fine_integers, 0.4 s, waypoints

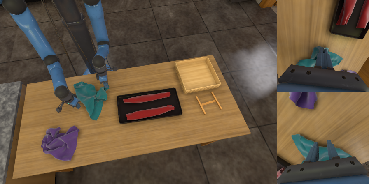R 569 -30 92, 0 0 -100, -49 -87 0, 30. L 460 196 120, 24 0 -97, 97 0 24, 2. Base. Camera 1037 355 1121, -44 5 -90, 16 99 -2
56854,-2974,9180,30347,-7994,-12,2995,46039,19583,12008,20899,20949,2582,210,0,0,0

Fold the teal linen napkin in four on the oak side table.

56878,-2976,9234,30346,-7993,-6,2995,45309,16705,11974,20891,20932,2561,298,714,2593,28
